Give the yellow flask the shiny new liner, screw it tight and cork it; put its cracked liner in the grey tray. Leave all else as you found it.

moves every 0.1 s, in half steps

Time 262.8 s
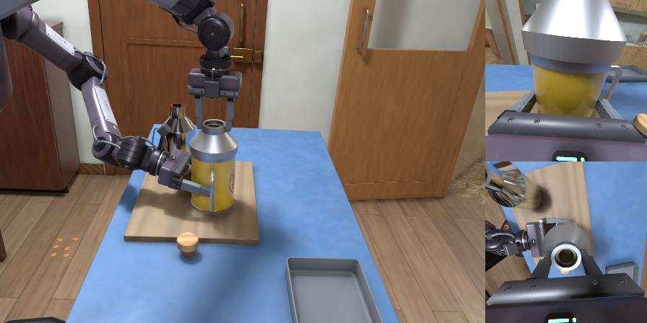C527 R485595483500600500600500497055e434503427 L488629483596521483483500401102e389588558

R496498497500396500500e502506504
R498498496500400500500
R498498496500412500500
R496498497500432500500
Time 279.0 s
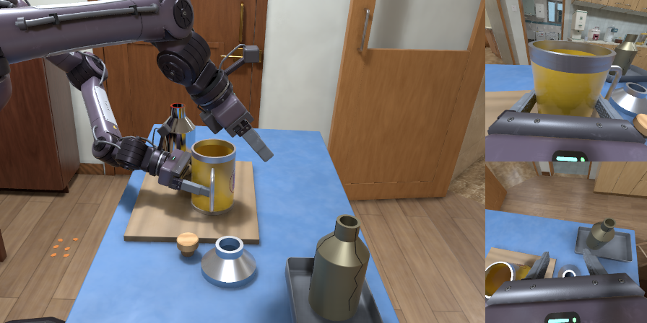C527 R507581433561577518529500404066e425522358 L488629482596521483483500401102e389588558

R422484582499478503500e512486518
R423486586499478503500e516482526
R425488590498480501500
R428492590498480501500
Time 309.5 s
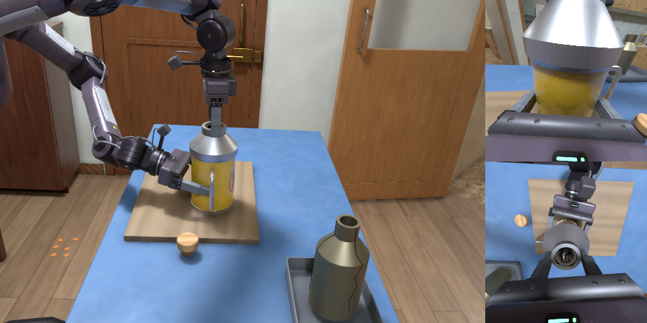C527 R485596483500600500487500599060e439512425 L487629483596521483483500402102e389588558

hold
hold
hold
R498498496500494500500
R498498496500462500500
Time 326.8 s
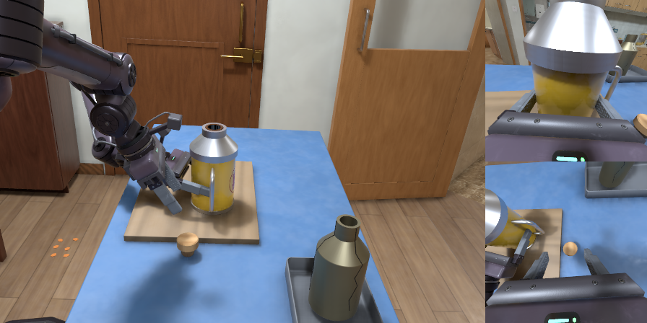C527 R469618439549586512516504401070e431519367 L488629483596521483483500401102e389588558

R505556488497474486500e484576452
R508552494498480488500e485560467
R508544498498488492500e492546484
R507534501498494496500e503524501
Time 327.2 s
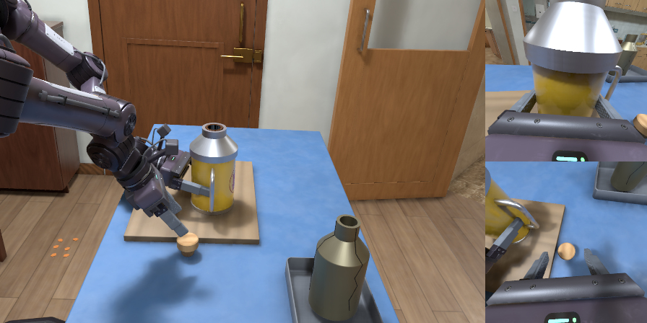C527 R471629438554583516528500404070e428533359 L488629482596521483483500401102e389588558

R506522503e505510509
hold
hold
hold
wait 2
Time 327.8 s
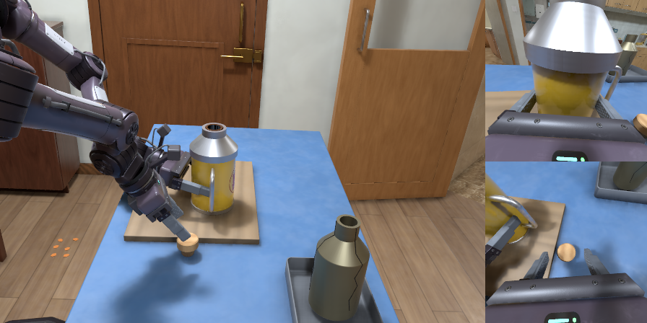C527 R472631438554583516529500404070e429534360 L488629482596521483483500401102e389588558

hold
R497498504
hold
hold
hold
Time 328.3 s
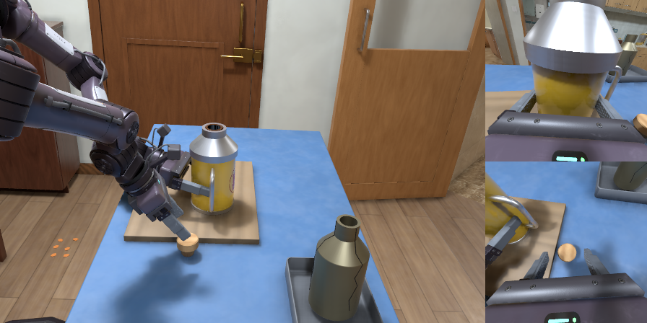C527 R472631439554583516529500404070e429534360 L488629482596521483483500401102e389588558

R504512503
R508528502
R509534504e508528507
R511534503e502534508
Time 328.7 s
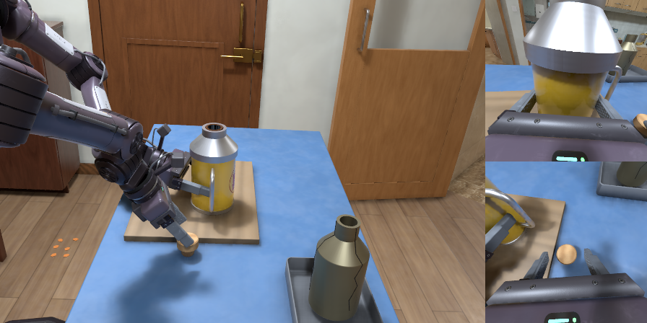C527 R474637439554583516529500404070e430538362 L488629482596521483483500401102e389588558

R508530502e504526507
R504522503
R501512502
hold
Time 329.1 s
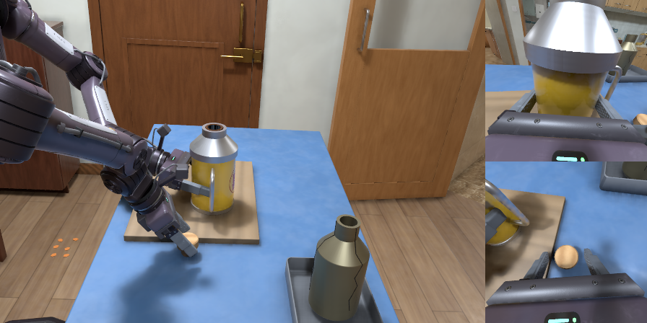C527 R475642440554583516529500404070e431542363 L488629482596521483483500401102e389587558

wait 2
R498498501500500500460
R498498501500500500460
R498498501499500498460
hold
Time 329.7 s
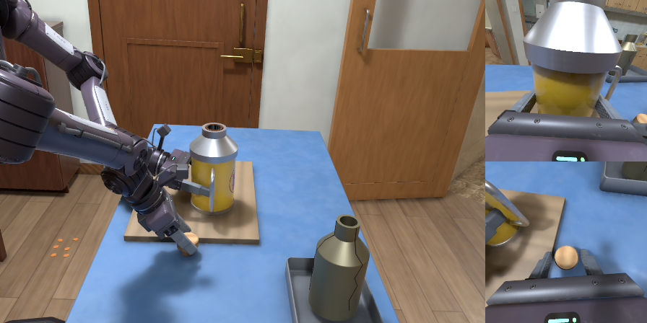C527 R475642440554583516529500404050e431542363 L488629482596521483483500401102e389587558

R497498499500500500460
R497498499500500500460
R498498501500500500490
R498498501500500500490
R498490501500500500490
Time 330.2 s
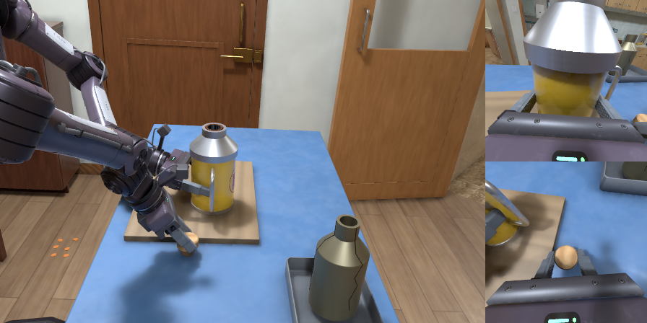C527 R475642440554583516529500404044e431542363 L488629482596521483483500401102e389587558

R498476501
R497454504500498500500
R498430505500496500500
R500412513500494500500
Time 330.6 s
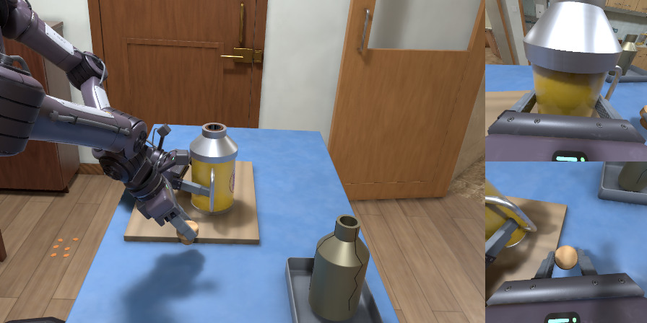C527 R475632440554583517530500405044e429538360 L488629482596521483483500401102e389587558

R502406521500490500500e497458499
R505404531500488500500e506452511
R507406539498490501500
R508408545498490501500
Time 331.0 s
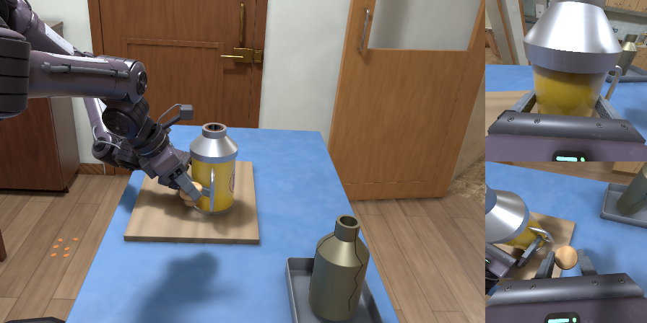C527 R477611446552583522538500407044e429528362 L488629482596521483483500401102e389588558

R509412552500488500500
R511416560500488500500
R511420564500488500500
R513426570499488498500e520458555
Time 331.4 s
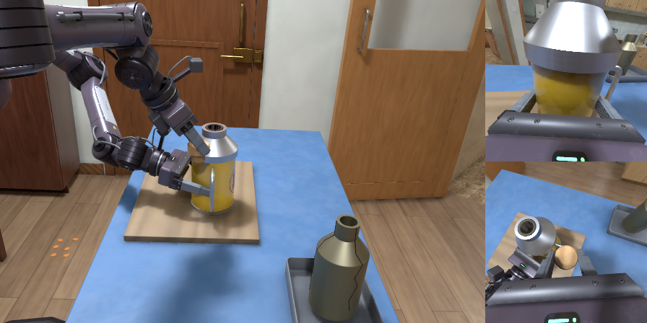C527 R480592459550583526546500411044e433520370 L488629482596521483483500401102e389588558

R514432574499490498500
R516440577502490499500
R515454580502490499500
R514476569500490500500
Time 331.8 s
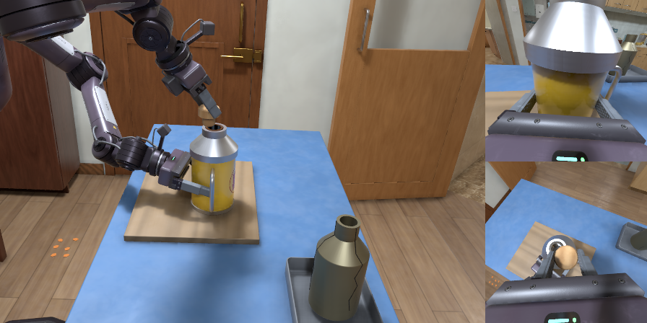C527 R484580476548583530553500415044e437513384 L488629482596521483483500402102e389588558

R509502552
R504518529502498499500
R500524509
R497518499
